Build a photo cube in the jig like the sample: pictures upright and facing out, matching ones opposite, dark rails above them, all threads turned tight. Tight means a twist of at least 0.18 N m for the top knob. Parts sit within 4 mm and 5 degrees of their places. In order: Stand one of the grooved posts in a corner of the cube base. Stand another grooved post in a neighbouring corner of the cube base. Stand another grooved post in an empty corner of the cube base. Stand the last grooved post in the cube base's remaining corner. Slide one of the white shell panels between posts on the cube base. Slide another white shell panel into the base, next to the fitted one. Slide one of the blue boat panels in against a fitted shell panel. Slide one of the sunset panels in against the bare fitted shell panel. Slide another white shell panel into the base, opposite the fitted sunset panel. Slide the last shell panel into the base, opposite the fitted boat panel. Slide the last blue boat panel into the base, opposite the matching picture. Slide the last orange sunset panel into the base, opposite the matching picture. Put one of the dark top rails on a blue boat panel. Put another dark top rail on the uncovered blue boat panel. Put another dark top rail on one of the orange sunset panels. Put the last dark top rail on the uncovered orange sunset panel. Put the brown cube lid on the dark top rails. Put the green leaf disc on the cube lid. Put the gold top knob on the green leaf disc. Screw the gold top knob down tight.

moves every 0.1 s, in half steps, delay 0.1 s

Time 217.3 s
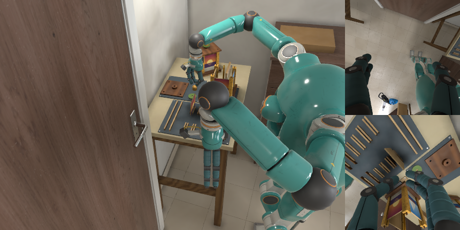C541 R515734579497600501436497577013t500484645i512515646m488515646e585669611 L518670396500600500507500600126t500575645i512426647m488426647e570645354

R481538458504424503500
R483544460504434503500
R489546471504456501500
R495542485502478500500
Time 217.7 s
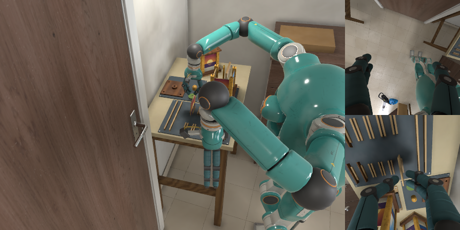C541 R512744570495600502406494533013t500484645i512515646m488515646e577676608 L518670396500600500507500600126t500575645i512426647m488426647e570645354

R497528495
hold
R500502500
hold
hold
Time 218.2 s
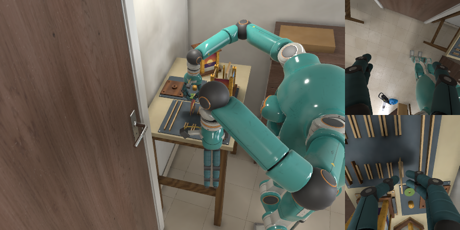C541 R511748569494600502405494530013t500484645i512515646m488515646e577678608 L518670396500600500507500600126t500575645i512426647m488426647e570645354

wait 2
R502512500e500496502
R504526501
R504530501500498500500
R500522500
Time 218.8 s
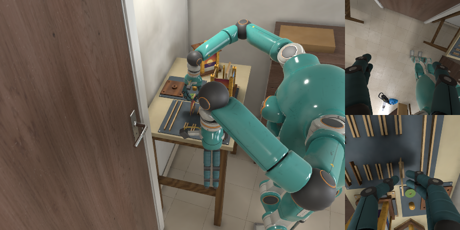C541 R512751569495600502405494530013t500484645i512515646m488515646e576678608 L518670396500600500507500600126t500575645i512426647m488426647e569646354

R502516500
hold
hold
hold
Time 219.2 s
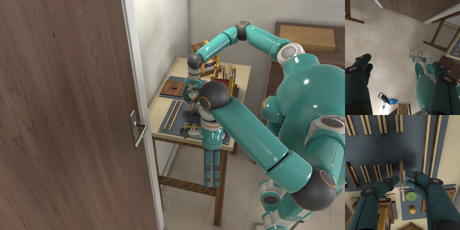C541 R512754569494600502405494530013t500484645i512515646m488515646e577679608 L518670396500600500507500600126t500575645i512426647m488426647e569646354

Rt500504500i500496500m500495500
hold
Rt500504500i500496500m500495500
Rt500504500i500495500m500495500
Rt500504500i500495500m500495500
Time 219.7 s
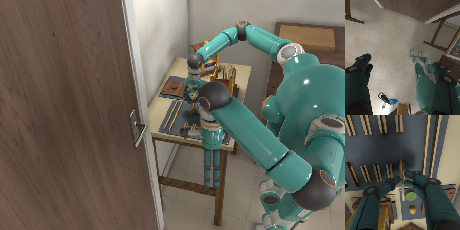C541 R512754569494600502405494530005t500488645i512511646m488510647e577679608 L518670396500600500507500600126t500575645i512426647m488426647e569646354

Rt500504500i500495500m500495500
Rt500499500i500498500m500499500
Rt500505498i500497498m500496498
Rt500510495i500494496m500493496
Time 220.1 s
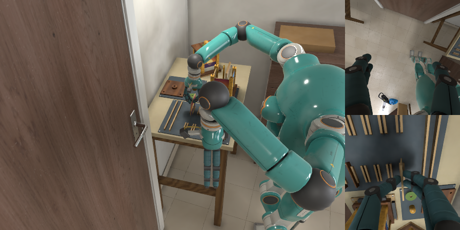C541 R512754569494600502405494530002t500489646i512508647m488508647e577679608 L518670396500600500507500600126t500575645i512426647m488426647e569646354

Rt500514493i500492495m500491495
Rt500512494i500492496m500491496
hold
hold
R500478500
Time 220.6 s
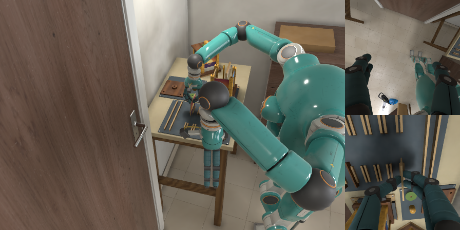C541 R512754569494600502405494530000t500491645i512507646m488507646e577679608 L518670396500600500507500600126t500575645i512426647m488426647e569646354

R500454500500502500500m500490496
R505438507500510500500
R508436512498522500500
R514438523496544501500
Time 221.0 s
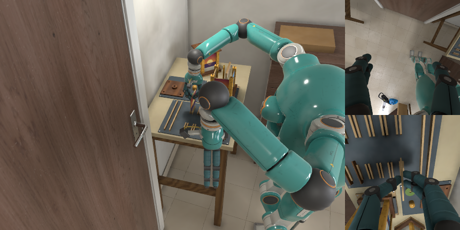C541 R512746570494600502406494532000t500491645i512507646m488507646e578676609 L518670396500600500507500600126t500575645i512426647m488426647e569646354

R517442528496564501500
R518450532494576501500
R520456532494578501500
R520462532494580501500
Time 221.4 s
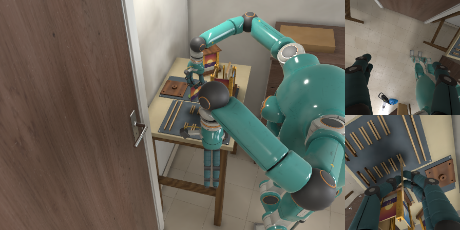C541 R516732576494600501433495574000t500491645i512507646m488507646e586668612 L518670396500600500507500600126t500575645i512426647m488426647e569646354

R518466532494580501500
R518470532494578501500
R520472532494578501500
R521474530494580501500
